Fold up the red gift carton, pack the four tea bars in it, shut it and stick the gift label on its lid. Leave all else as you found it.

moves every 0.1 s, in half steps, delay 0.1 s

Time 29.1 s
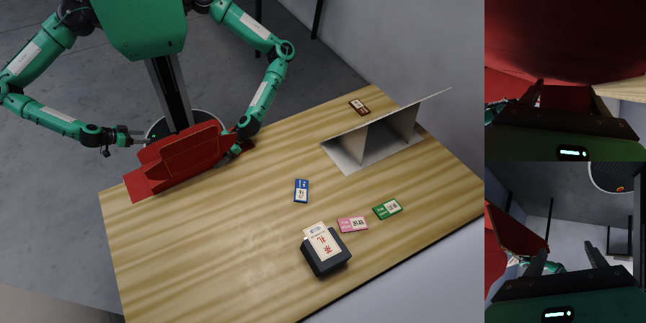C556 R385736440578549539446522581075e262679456 L457745416424553463545502411084e536692518

R472504489538508491500
R492500497514502497500
hold
R502500504500500500500
hold
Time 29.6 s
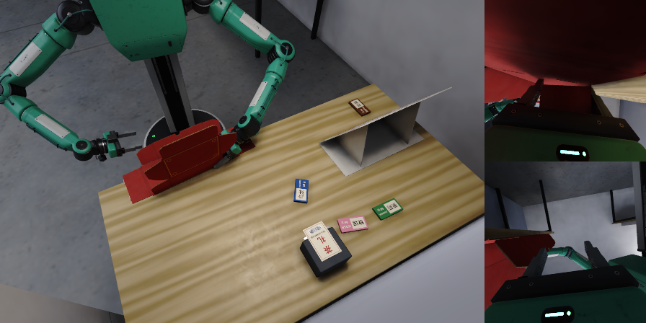C556 R378737437584531545453500588075e261683460 L457745416424553463545502411084e536692518

hold
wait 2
R503500501
hold
R503500501
hold
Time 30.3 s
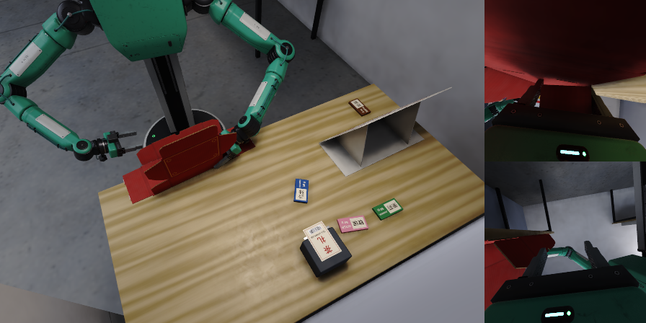C556 R378737438584531545453500588075e261683460 L457745416424553463545502411084e536692518

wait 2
R515500457
R529500417
R540500414e557520448
R546500440
R552498466499500503500
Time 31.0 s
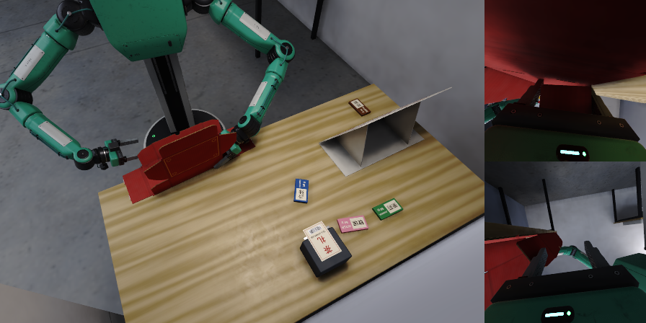C556 R383737425584530545453500588075e269686453 L457745416424553463545502411084e536692518

R557500481
R558500496
R554500510
R547500519
R541500525
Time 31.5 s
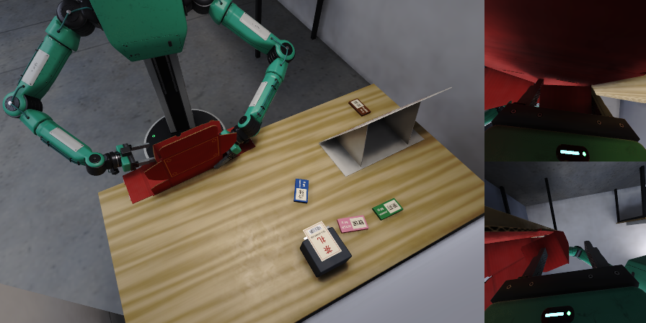C556 R397737421584531545453500588075e279690446 L457745416424553463545502411084e536692518

R539498525
R537498522500500500460
R533500499500500500460
R525500479500500500460
R516498479500500500460
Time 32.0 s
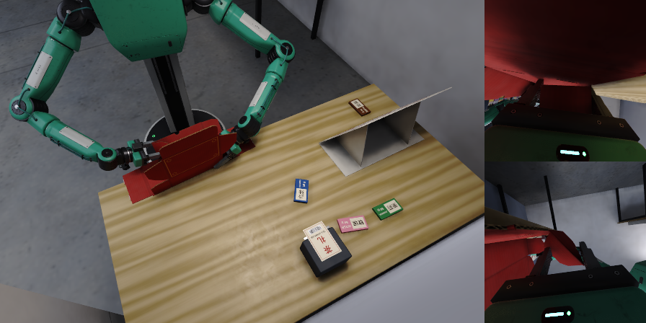C556 R407737425584531545453500588045e284693445 L457745416424553463545502411084e536692518

R507500492500498500490e511496490
R500500500500498500490
R499500503500498500518
hold
hold
